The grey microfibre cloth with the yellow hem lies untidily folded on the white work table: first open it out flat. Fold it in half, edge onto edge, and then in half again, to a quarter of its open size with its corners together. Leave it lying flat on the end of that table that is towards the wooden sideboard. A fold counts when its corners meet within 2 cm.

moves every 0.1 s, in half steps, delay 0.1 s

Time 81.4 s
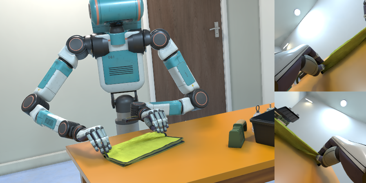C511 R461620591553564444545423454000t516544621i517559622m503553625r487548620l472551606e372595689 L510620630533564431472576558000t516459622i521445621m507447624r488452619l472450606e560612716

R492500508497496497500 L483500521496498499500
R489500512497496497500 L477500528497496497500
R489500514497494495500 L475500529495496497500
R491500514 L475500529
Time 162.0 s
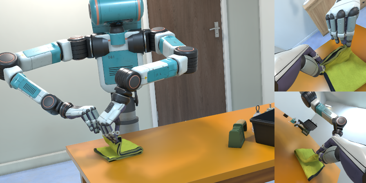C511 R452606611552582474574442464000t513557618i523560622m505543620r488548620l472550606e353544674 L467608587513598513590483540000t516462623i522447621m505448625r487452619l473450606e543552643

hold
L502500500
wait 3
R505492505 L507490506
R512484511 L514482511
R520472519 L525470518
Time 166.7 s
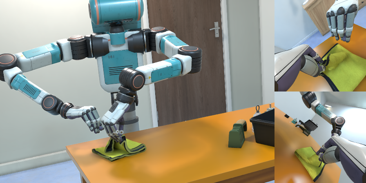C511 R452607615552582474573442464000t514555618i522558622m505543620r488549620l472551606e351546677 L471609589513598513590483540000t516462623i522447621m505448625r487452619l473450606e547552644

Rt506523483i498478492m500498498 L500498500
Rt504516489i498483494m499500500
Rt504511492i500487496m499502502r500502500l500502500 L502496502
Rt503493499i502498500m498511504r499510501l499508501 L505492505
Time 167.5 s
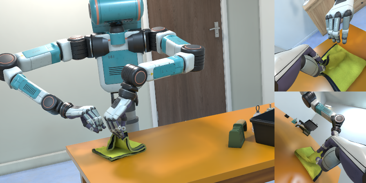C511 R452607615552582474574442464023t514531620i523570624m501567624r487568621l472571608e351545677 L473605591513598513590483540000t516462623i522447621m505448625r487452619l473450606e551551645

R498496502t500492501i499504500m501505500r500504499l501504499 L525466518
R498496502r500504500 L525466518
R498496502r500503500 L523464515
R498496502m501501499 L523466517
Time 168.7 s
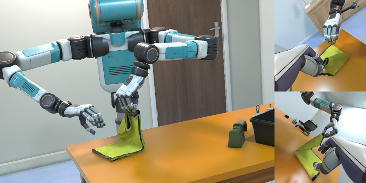C511 R450605615552582474574442464041t515520622i521575623m504575623r487576620l473577607e350544678 L485588600513598513590483540000t516462623i522447621m505448625r487452619l473450606e566542651

hold
hold
hold
hold
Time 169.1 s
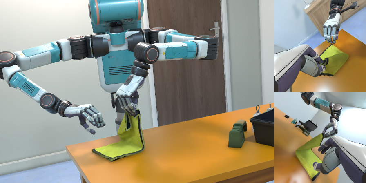C511 R450605615552582474574442464040t515520622i521575623m504575623r487576620l473577607e350543678 L485588600513598513590483540000t516462623i522447621m505448625r487452619l473450606e566542651

hold
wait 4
R503500495506500499500t500498500i500502500m500502500r500503500l500502500
R508498490513500497500
R514498481524500495500
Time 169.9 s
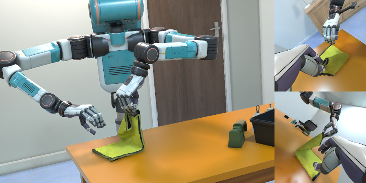C511 R451605614552582477573443462042t515519622i521576623m504576623r487577620l473578607e351543677 L485588600513598513590483540000t516462623i522447621m505448625r487452619l473450606e566542651

R518498473532500495500l500501500
R520496465536500494500
R520496464539500492500
R522498466539500492500
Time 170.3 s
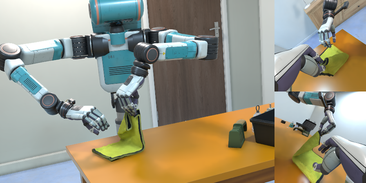C511 R455605609556583498570450449044t515518622i521577623m504577623r487578620l473579607e359534666 L485588600513598513590483540000t516462623i522447621m505448625r487452619l473450606e566542651

R524498466536500494500
R522498466536500494500
R522498466539500492500
R524500466539500492500
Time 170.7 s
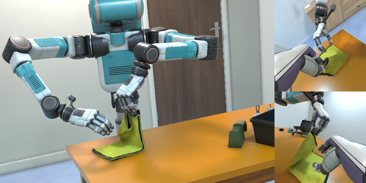C511 R460605602561576521568463437044t515518622i521577623m504577623r487578620l473579607e373527653 L485588600513598513590483540000t516462623i522447621m505448625r487452619l473450606e566542651

R524500466539500492500
R521500468539500492500e556520467
R521500468539500492500e551528474
R521502468536500494500e550536476
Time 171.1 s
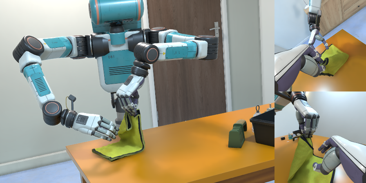C511 R465604595565563543567480429044t515518622i521577623m504577623r487578620l473579607e387528644 L485588600513598513590483540000t516462623i522447621m505448625r487452619l473450606e566542651

R521502470534500493500e543542483
R515500479526500493500
R509500488515500497500
R505498495506502499500
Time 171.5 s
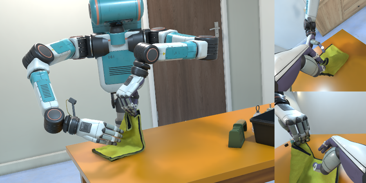C511 R469604590567548556567493426044t515518622i521577623m504577623r487578620l473579607e397536640 L485589600513598513590483540000t516462623i522447621m505448625r487452619l473450606e566543651

hold
R498500500500500500500
R498498500
hold
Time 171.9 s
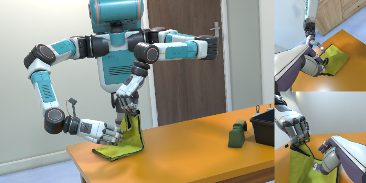C511 R470604589567547557566495426044t515518622i521577623m504577623r487578620l473579607e398537639 L485588600513598513590483540000t516462623i522447621m505448625r487452619l473450606e566542651

R502498502
R503500505497496497500
R505500507491490494500
R506500510488482491500
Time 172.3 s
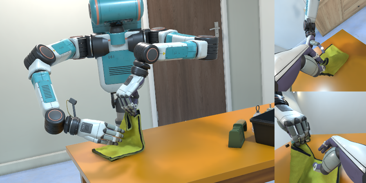C511 R470604590567547557567493427044t515518622i521577623m504577623r487578620l473579607e398537639 L485588600513598513590483540000t516462623i522447621m505448625r487452619l473450606e566542651

R510500512484478490500
R513502515482476490500
R511500515484478490500
R513500515489484494500
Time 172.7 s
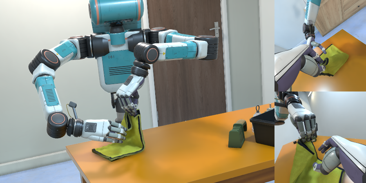C511 R472604592561550561577480439044t515518622i521577623m504577623r487578620l473579607e402543639 L485588600513598513590483540000t516462623i522447621m505448625r487452619l473450606e566543651

R517498514493492496500
R519498516
R517498516
R513498515
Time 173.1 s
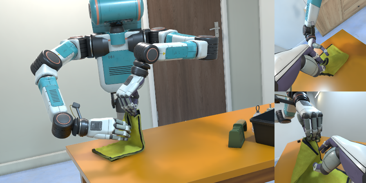C511 R476605596558552563581474447044t515518622i521577623m504577623r487578620l473579607e404543638 L485588600513598513590483540000t516462623i522447621m505448625r487452619l473450606e566543651

R507498514
R502500511
R498500508
hold
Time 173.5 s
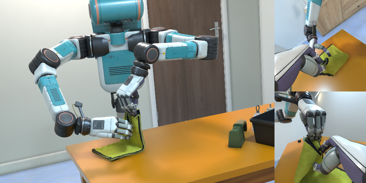C511 R477605598558552563581474447044t515518622i521577623m504577623r487578620l473579607e403542638 L485588600513598513590483540000t516462623i522447621m505448625r487452619l473450606e566543651

hold
hold
R506498501t500504500i500497500m500496500r500496500l500497501
R512498503t500505500i500495500m500494500r500495500l500495501
R509498504t500505500r500494500
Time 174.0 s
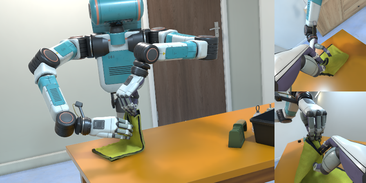C511 R477605599558552563581474447043t515518622i521577623m504577623r487578620l473579607e402541638 L485588600513598513590483540000t516462623i522447621m505448625r487452619l473450606e566543651

R505498503t500505500i500496500m500494500r500494500l500495500
R502498502t500504500i500496500m500494500r500494500l500495500
R499498504t500504500i500496500m500494500r500494500l500495500
Rt500504500i500496500m500494500r500494500l500494500
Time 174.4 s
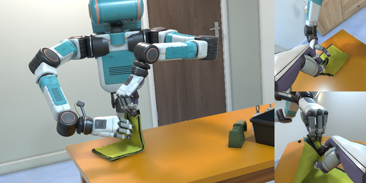C511 R479604599558552563581474447029t515525622i521570623m504568623r487569620l473571608e403541638 L485588600513598513590483540000t516462623i522447621m505448625r487452619l473450606e566543651

Rt500505500i500496500m500494500r500494500l500494500
R499498504t500505500i500496500m500494500r500494500l500495500
Rt500505500i500496500m500494500r500494500l500496500
R498498502t500505500i500496500m500494500r500494500l500496500
